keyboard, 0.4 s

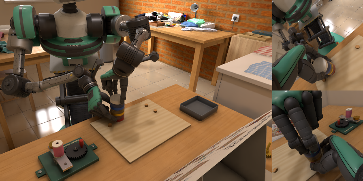R -62 449 646, 78 62 -11, -14 0 -99, 31, tips 16 15 124, 14 76 125, 6 45 63, -10 43 55, -22 42 50. L -55 372 645, -1 100 0, 53 1 -85, 46, tips 16 -16 124, 23 -77 125, 5 -77 125, -10 -43 56, -22 -42 51. Base. Camera 478, 2 47 88, 100 -4 0

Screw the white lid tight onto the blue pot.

R> f2 thumb 4 -30 7 index -4 28 7 L> a1 f3 thumb 6 29 7 index 1 -16 3 middle 0 -15 4
